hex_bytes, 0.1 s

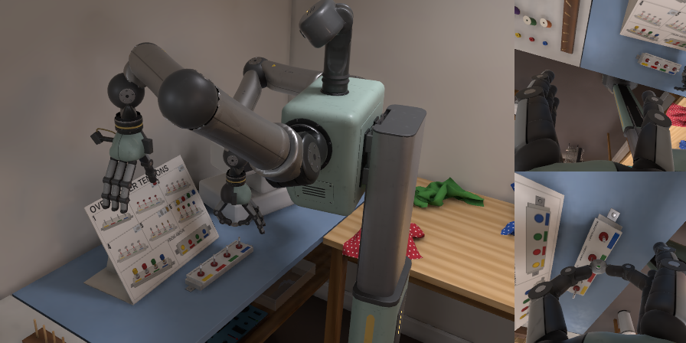R -50 931 1570, 0 100 0, 100 0 -7, 18, tips 0 -21 129, 23 82 143, 0 15 130, -23 83 143. L -268 620 1195, 0 100 0, 40 0 92, 126, tips 0 76 145, 23 -74 147, 0 -74 147, -23 -74 147. Base. Camera 1047, 1 43 90, 100 -2 0

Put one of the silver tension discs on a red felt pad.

6D674C83C800800800FA48008008008008008008008008008008008007FF7FC801800800800000800800800800800800800800800800800800800800800
